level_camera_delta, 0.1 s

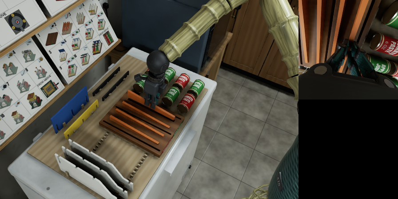R 45 950 818, -7 100 -1, 51 4 86, 9. Camera 1884, 3 75 66, 100 -4 0

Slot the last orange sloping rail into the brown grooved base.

R501502501500500500491
